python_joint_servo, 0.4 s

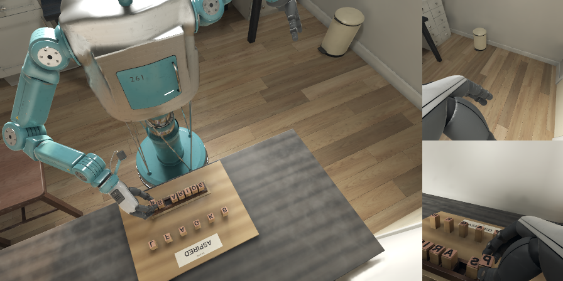R joints 20 45 -35 117 31 -43 60, 483 -145 874, 13 57 -81, 99 -3 13, 15, tips 16 32 124, 24 61 126, 7 62 125. L joints 46 125 -6 143 105 -103 -172, 276 447 1194, 64 17 -75, 64 -66 40, 96, tips 15 12 123, 21 -106 124, 4 -106 125. Torso joints 309. Base. Camera 780 -60 1675, -47 21 -86, 41 91 0
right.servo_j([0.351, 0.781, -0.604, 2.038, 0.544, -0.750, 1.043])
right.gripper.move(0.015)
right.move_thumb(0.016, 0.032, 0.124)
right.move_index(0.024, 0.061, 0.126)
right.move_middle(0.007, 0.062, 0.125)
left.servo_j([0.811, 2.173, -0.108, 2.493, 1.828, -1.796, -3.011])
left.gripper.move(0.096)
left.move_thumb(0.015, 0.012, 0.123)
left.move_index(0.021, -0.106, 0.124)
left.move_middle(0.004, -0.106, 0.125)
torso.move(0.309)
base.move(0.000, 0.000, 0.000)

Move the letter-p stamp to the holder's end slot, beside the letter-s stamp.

right.servo_j([0.377, 0.800, -0.635, 1.987, 0.638, -0.706, 1.040])
right.gripper.move(0.000)
right.move_thumb(0.017, 0.049, 0.118)
right.move_index(0.022, 0.050, 0.122)
right.move_middle(0.006, 0.054, 0.122)
left.servo_j([0.810, 2.172, -0.109, 2.494, 1.827, -1.795, -3.009])
